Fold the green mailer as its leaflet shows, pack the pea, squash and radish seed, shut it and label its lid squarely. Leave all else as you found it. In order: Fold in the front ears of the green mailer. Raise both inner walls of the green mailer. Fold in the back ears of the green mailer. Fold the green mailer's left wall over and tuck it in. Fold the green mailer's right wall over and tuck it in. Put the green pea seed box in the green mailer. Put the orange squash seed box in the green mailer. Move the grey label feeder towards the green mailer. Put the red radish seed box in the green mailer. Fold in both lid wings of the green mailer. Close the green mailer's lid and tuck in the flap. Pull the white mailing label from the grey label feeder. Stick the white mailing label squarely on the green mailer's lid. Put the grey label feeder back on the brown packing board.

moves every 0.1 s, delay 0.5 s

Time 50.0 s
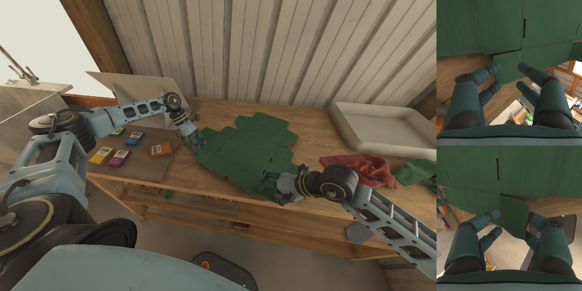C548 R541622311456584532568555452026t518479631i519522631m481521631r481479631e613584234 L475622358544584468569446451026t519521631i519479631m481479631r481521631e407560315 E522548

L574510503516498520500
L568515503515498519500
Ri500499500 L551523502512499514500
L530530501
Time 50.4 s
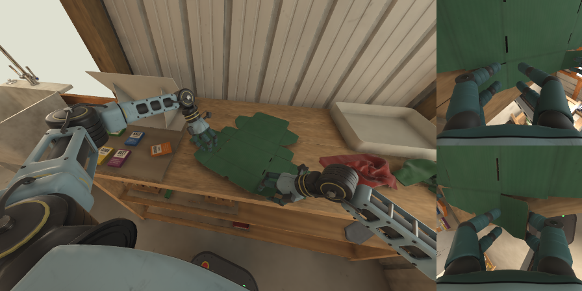C548 R541622311456584532569554452026t518479631i519521631m481521631r481479631e613584234 L492619359536589473573455449026t519521631i519479631m481479631r481521631e420558322 E522548

L513531500504500504500
L503527499
L500519499
Ri500499500 L499513499
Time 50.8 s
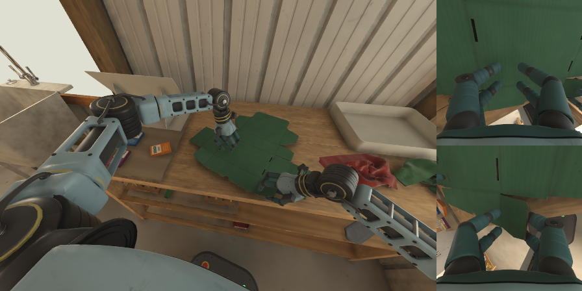C548 R541622311456584532569555452026t518479631i519521630m481521631r481479631e613584234 L514622361517598487581479445026t519521631i519479631m481479631r481521631e443556327 E522548

Li500499501m500499501
Li500498501
Lm500498502
Li500497502
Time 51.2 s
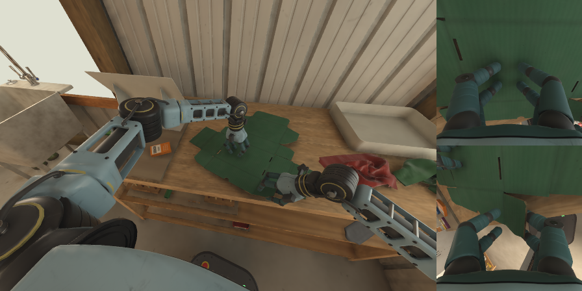C547 R541622311456584532568555452026t518479631i519521631m481521631r481479631e613584234 L519631361511599492582486444025t519521631i519480630m481480630r481521631e449559327 E522548

Lm500497502
Li500496502
R500499501 L500509498m500496503
R500496506500499500500 Li500495502
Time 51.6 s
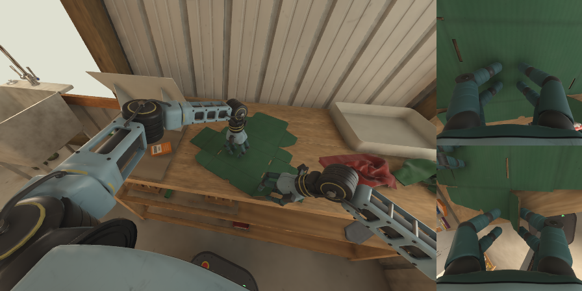C547 R541622311456584532568555452026t518479631i519521631m481521631r481479631e613584235 L519631362511599493582487444024t519521631i519481630m481481630r481521631e450559327 E522548

R499493512500497500500m500499500
R493488517 Li500495502m500495503
R485486519 Li500495502
R476486520 Li500494502
R471490521 Lm500495503
R469495522 Li500494502
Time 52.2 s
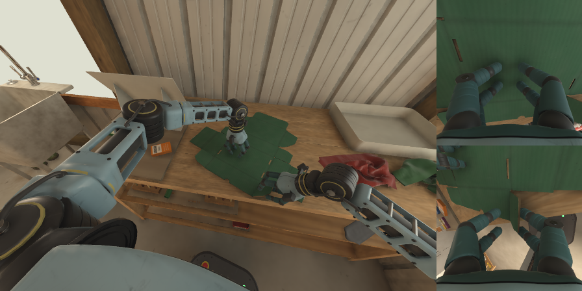C547 R541621312455584531569555452026t518479631i519521631m481521631r481479631e613584236 L519631362510599493582488444024t519521631i519480631m481480630r481521631e450559328 E522548

R468502522
R470509521 Lm500495503
R472516519 Li500494502
R476521516
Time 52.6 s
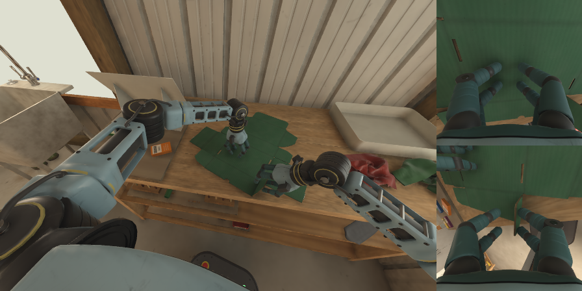C547 R536617318455584530570555454026t518479631i519521631m481521631r481479631e609584244 L519631362510599493582488444025t519521631i519480631m481480631r481521631e450559328 E522548

R481525513i500501500 Li500493502m500494503
R487526509i500501500m500498499
R492523506
R496517503 L499510499
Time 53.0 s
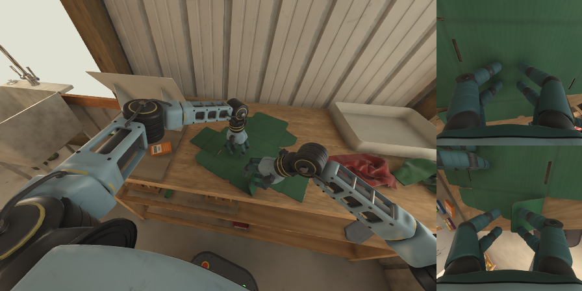C547 R526619325455584530570554453025t518479631i519520631m481521631r481479631e602586253 L519631362510599493582488444025t519521631i519480631m481480631r481521631e450559328 E522548

R499507501m500501500
R502493498 Li500492502
R506480496 Lm500494502
R515468490i500503501m500502501
